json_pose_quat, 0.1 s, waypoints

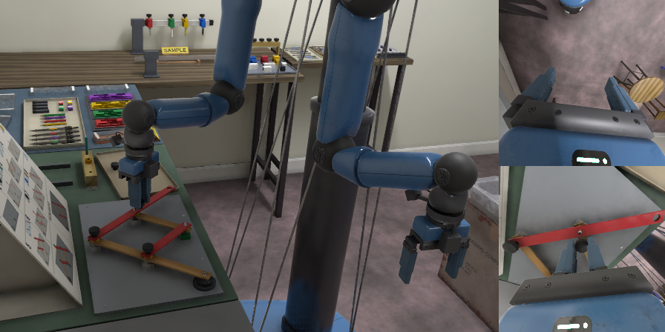R 422 -104 880, 0 0 -100, -90 -43 0, 23. L 80 498 938, 0 0 -100, -94 34 0, 94. Base. Camera 925 1015 1604, -53 -72 -45, -82 56 7
{"right": {"position": [0.422, -0.104, 0.880], "rotation": [0.001, 0.845, -0.535, -0.001], "gripper": 0.023}, "left": {"position": [0.080, 0.498, 0.938], "rotation": [0.000, 0.573, -0.820, 0.000], "gripper": 0.094}, "base": [0.000, 0.000, 0.000]}

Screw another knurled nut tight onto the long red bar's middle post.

{"right": {"position": [0.427, -0.112, 0.880], "gripper": 0.017}, "base": [0.001, -0.001, 0.000]}
